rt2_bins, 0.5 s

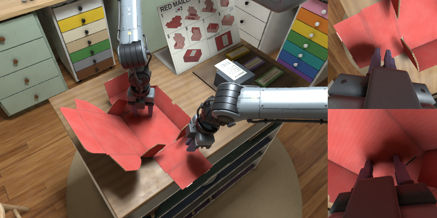R 486 -59 15, 0 0 -100, 78 -63 0, 49. L 452 186 62, 17 -19 -97, -51 -86 8, 12. Base. Camera 780 481 787, -37 -51 -78, -81 59 0

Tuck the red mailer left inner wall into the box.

0 128 128 128 128 128 128 120 141 170 115 146 149 185 222 128 128 128
